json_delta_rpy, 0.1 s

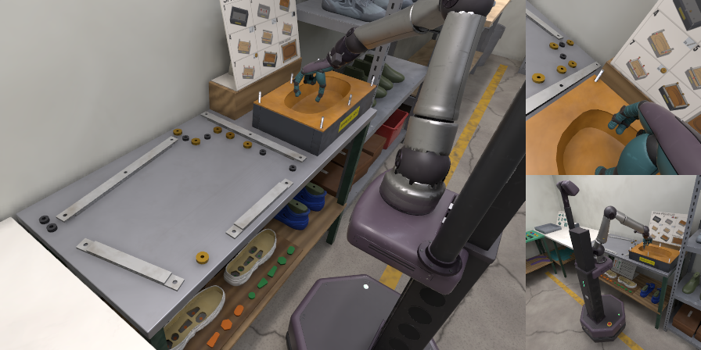R 495 -227 951, 1 6 -100, 99 17 2, 55, tips 15 11 125, 24 82 126, 6 82 125, -10 40 66, -21 39 60. Base. Camera 0 777 1509, 42 -65 -64, -81 -59 7

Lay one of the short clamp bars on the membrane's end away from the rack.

{"arm": {"position": {"x": 0.2, "y": 23.4, "z": 0.3}, "rotation": {"roll": -0.5, "pitch": 0.1, "yaw": 2.9}, "grip": 0.50, "thumb": {"thumb_x": -0.1, "thumb_y": -4.5, "thumb_z": 0.0}, "index": {"index_x": 0.0, "index_y": 6.7, "index_z": 0.0}, "middle": {"middle_x": 0.0, "middle_y": 5.5, "middle_z": 0.0}, "ring": {"ring_x": 0.1, "ring_y": -0.2, "ring_z": -1.0}}}
